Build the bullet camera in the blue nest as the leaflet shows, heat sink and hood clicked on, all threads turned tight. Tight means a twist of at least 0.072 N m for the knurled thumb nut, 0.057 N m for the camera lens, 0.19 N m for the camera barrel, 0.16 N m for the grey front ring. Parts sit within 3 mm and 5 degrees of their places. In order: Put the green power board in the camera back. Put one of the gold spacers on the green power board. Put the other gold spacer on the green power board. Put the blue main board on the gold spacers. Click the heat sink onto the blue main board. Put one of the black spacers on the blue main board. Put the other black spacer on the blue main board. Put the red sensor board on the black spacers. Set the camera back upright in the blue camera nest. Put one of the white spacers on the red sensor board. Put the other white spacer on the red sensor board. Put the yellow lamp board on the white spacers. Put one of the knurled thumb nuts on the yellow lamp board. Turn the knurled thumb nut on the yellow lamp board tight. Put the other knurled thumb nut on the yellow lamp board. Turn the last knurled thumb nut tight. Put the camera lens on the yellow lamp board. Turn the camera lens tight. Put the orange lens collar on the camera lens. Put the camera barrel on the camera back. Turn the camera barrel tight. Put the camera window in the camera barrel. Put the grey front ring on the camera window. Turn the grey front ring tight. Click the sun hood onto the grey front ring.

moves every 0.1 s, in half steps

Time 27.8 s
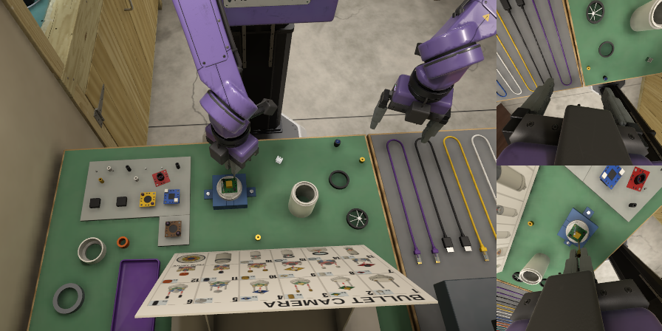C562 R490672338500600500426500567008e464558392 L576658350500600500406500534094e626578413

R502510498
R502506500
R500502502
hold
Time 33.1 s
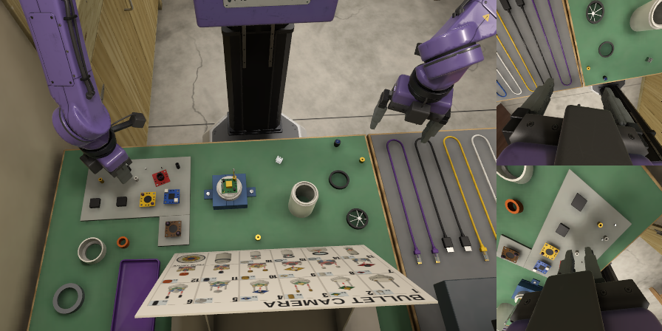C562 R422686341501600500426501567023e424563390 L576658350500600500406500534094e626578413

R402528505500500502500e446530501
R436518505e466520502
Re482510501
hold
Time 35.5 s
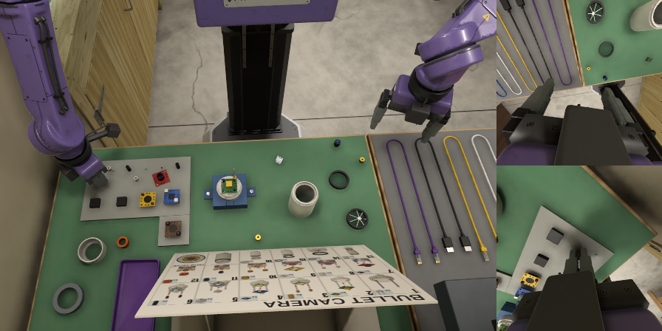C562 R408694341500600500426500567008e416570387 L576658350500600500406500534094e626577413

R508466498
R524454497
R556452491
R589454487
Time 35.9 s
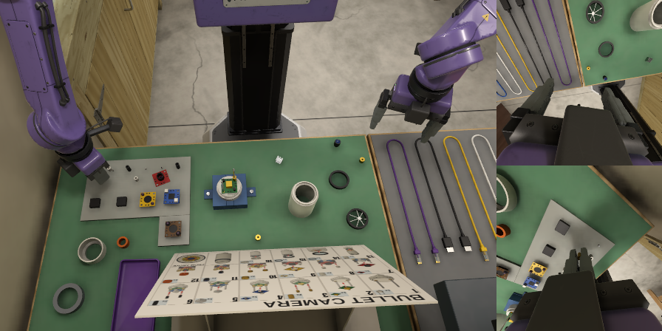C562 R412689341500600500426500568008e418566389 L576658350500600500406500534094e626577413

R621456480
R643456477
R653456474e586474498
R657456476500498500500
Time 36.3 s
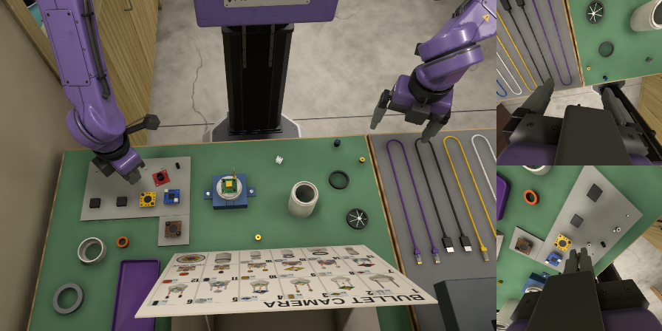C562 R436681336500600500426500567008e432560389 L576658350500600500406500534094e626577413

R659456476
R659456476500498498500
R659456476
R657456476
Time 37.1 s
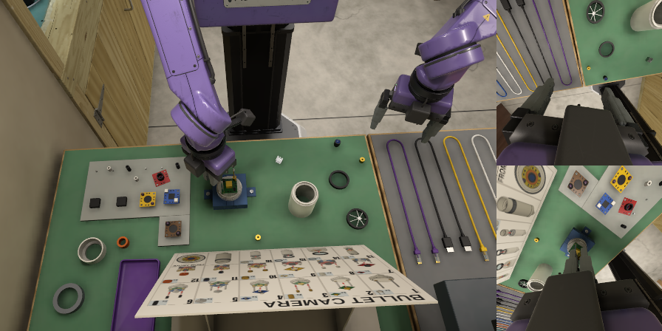C562 R480669330500600500426500567008e458559389 L576658350500600500406500534094e626577413

R530502496
hold
hold
R500500500
R500500500500498500500
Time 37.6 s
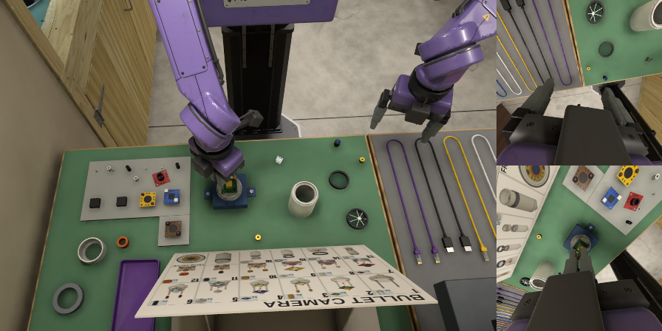C562 R483669329500600500426500567008e460559389 L576658350500600500406500534094e626578413

hold
hold
R498502498
R498506498
R496510498
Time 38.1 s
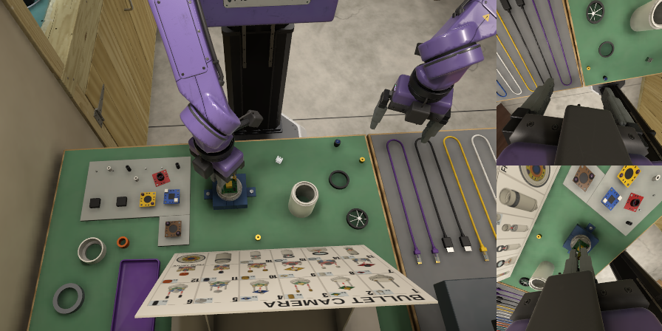C562 R483669329500600500425500566008e460560389 L576658350500600500406500534094e626578413

R498512500
R498510500
R500508500
hold
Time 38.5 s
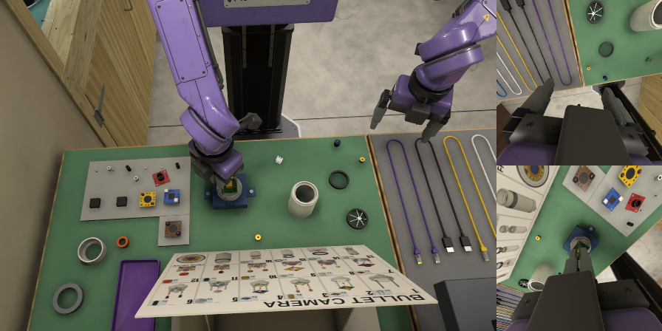C562 R482671329500600500425500566008e460561388 L576658350500600500406500534094e626578413

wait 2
R500502502
hold
R498502500
R498502498
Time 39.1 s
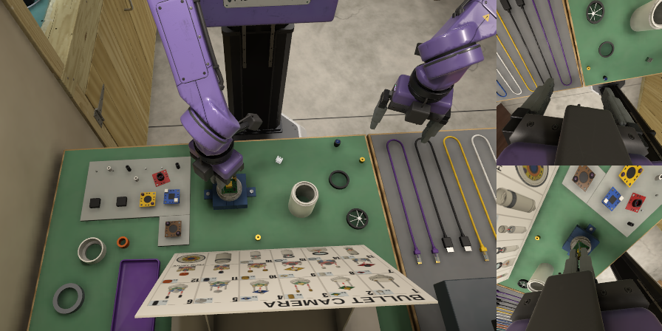C562 R482672329500600500425500566008e460561388 L576658350500600500406500534094e626578413

R498508498
R500510498
R502510500
hold
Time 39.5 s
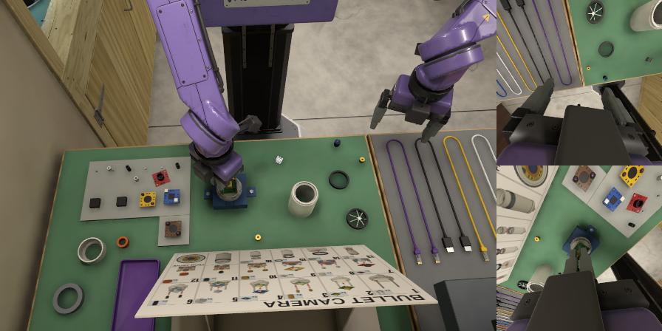C562 R482673329500600500425500566008e460561387 L576658350500600500406500534094e626578413

R500502502
R498502502
hold
R498502500
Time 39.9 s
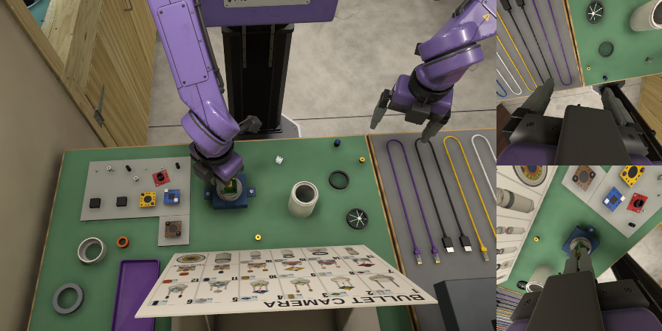C562 R482673329500600500425500566008e460562387 L576658350500600500406500534094e626578413

R500502498
hold
R500506498
R500510500
R500514502
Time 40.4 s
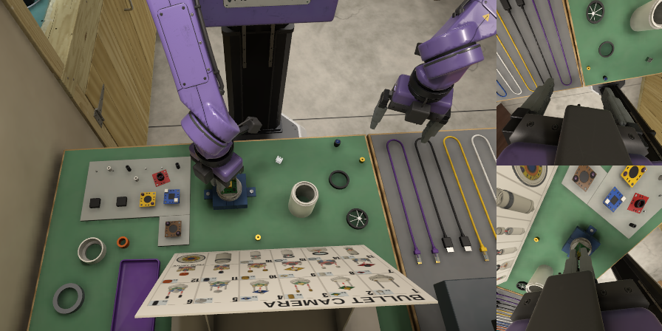C562 R482674329500600500425500566008e460562386 L576658350500600500406500534094e626578413

R500514502
R500514500
R500514500
R500514500
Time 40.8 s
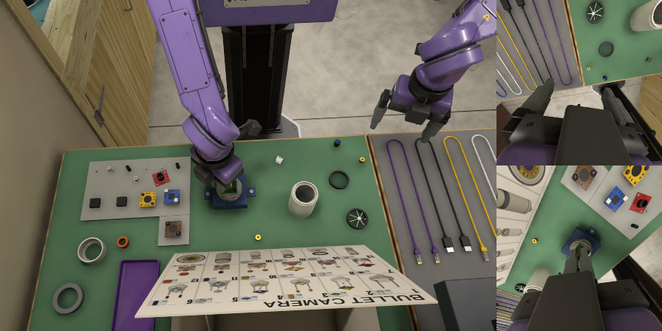C562 R482676329500600500425500566008e461563385 L576658350500600500406500534094e626578413

R500514500
R500514500e493508490
R500514500e493508490
R500514500e496508492
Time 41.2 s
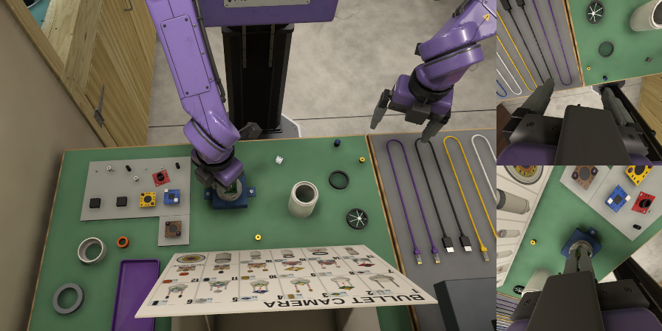C562 R482678329500600500425500566008e460564384 L576658350500600500406500534094e626577413

R500514500
R500514500
R500514500
R500514500
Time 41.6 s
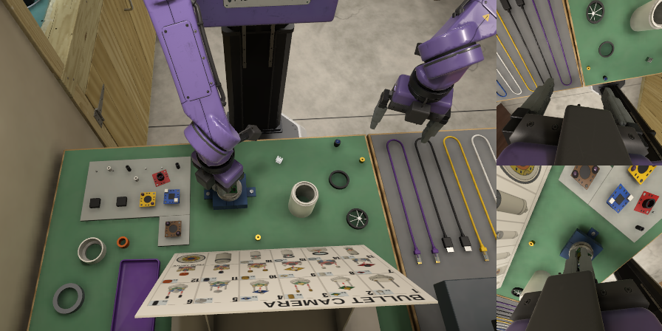C562 R482681329500600500425500566008e460566383 L576658350500600500406500534094e626578413

R500514500
R500514500
R500514500
R500514500
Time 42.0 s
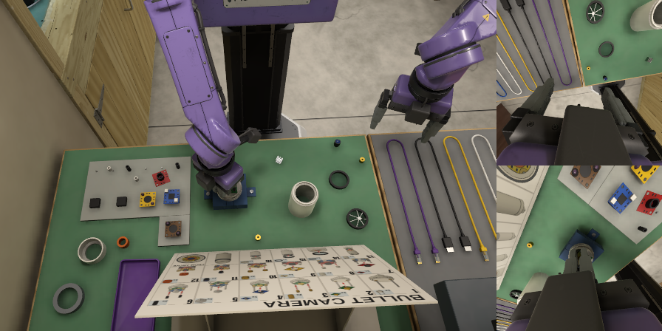C562 R482683329500600500425500566008e461567382 L576658350500600500406500534094e626578413

R500512500
R500508500
hold
hold
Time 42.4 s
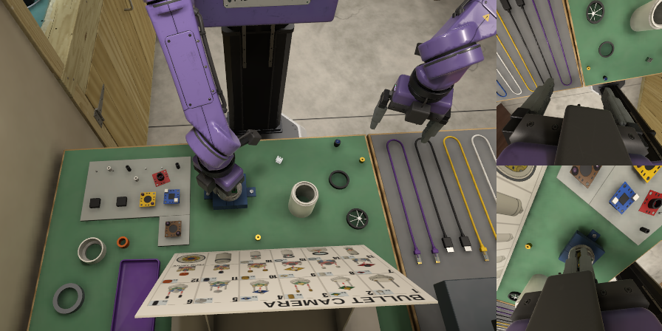C562 R482685329500600500425500566008e461568382 L576658350500600500406500534094e626578413

R500502500500500500508
hold
hold
hold
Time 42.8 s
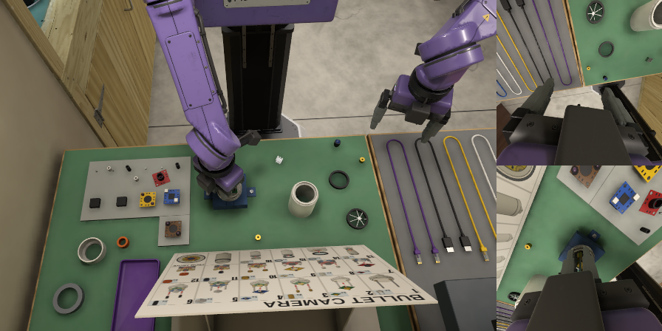C562 R482685329500600500425500566016e461568381 L576658350500600500406500534094e626578413

R500492500
R500470500
R498442500500500500534
R496420502
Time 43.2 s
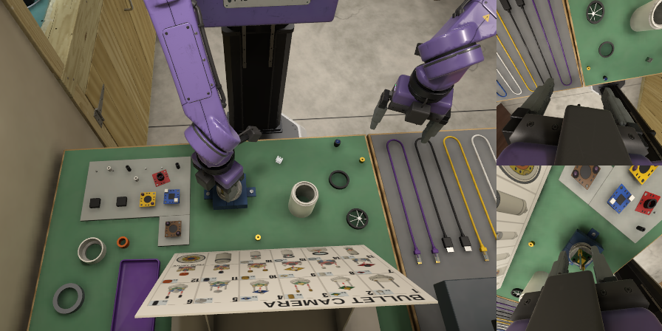C562 R482680329500600500425500566050e461566383 L576658350500600500406500534094e626578413

R492414502500490500500
R482432503502462500500
R468456502502430500500
R454482500502398500500
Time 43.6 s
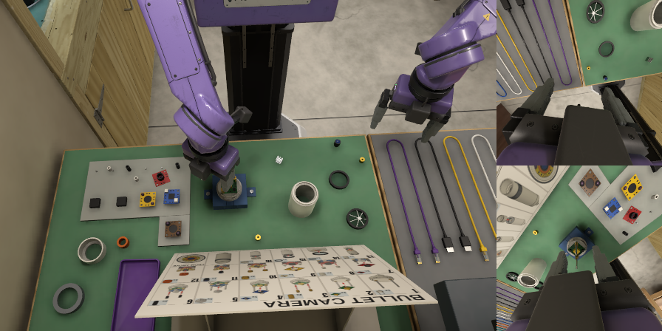C562 R480670329500600500415500553050e455560388 L576658350500600500406500534094e626578413

R444500501500378500500
R440518501500368500500e401518483
R440532503500366500500e399530479
R440546503500364500500
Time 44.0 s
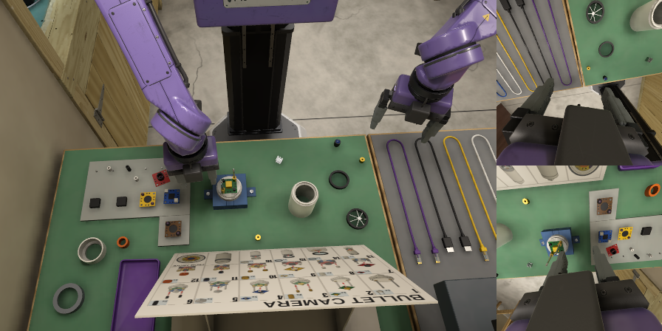C562 R470672330500600500403500477050e440562385 L576658350500600500406500534094e626578413

R438552503500364500500
R438554501500364500500
R438554503500366500500
R440552503500370500500e411562493
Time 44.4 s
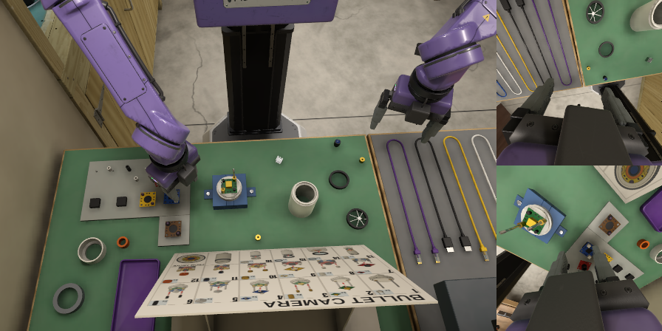C562 R460681330500600501445500416050e426570382 L576658350500600500406500534094e626578413

R444550503500380500500
R456540502500400498500
R466530502500426500500
R480516501500456500500
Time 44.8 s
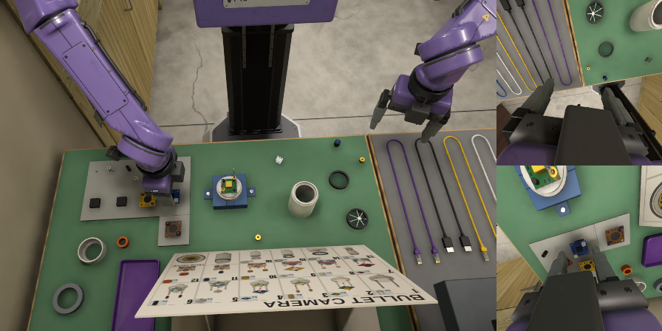C562 R453687330500600501493501400050e414579382 L576658350500600500406500534094e626578413

hold
hold
hold
hold
R502524500498500500500
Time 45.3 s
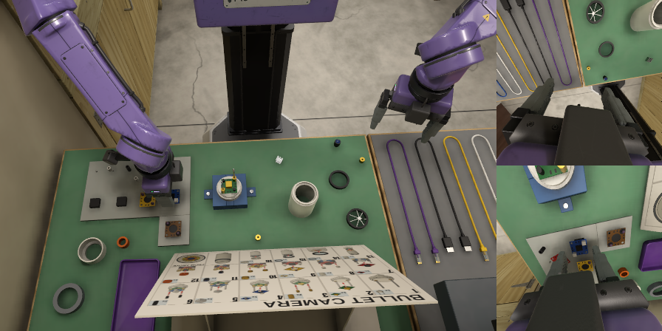C562 R452688330500600501502501400050e413580382 L576658350500600500406500534094e626578413

R502546500
R502550502
R502534500
R500516500
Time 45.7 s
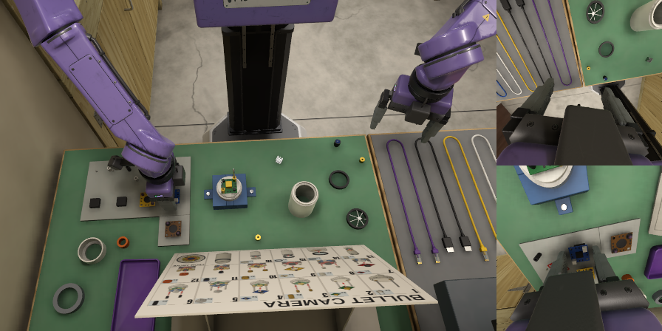C562 R452694330500600500502500400050e415583379 L576658350500600500406500534094e626578413

hold
hold
hold
R500500500500500500483
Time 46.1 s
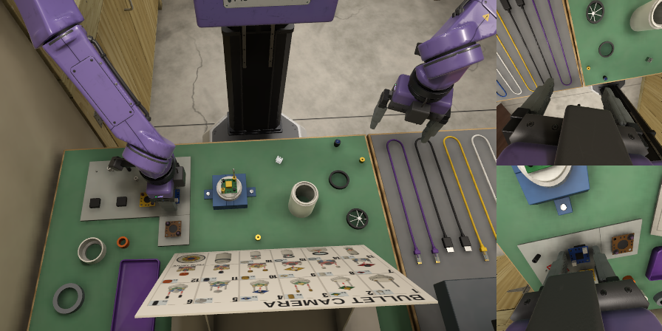C562 R452695330500600500502500400050e415583379 L576658350500600500406500534094e626578413

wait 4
R500500500500500500497
hold
hold
R500490500
